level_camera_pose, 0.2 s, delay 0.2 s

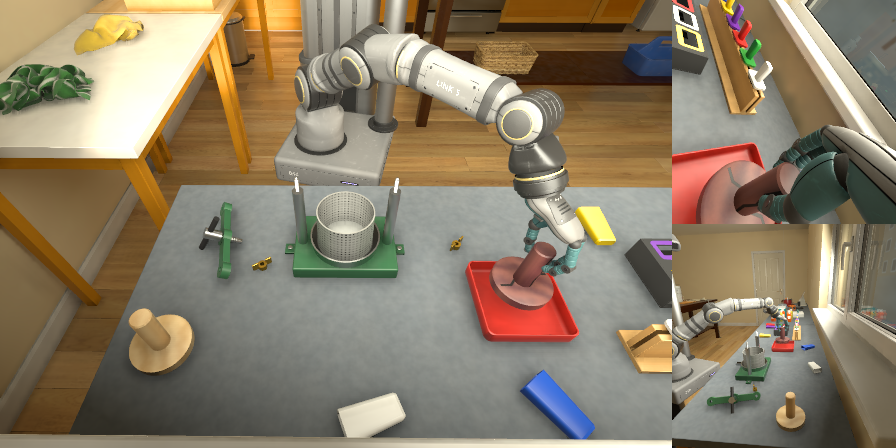R 317 437 327, 0 100 0, 52 1 -86, 25, tips 13 20 104, 18 57 105, 4 57 105. Base. Camera 576, 0 74 67, 100 0 0
R579609332500600500552501414025t500500500i500500500m500500500 B500500500

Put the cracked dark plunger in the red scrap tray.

R581611331500600500552500415010t501520494i499488497m500493498
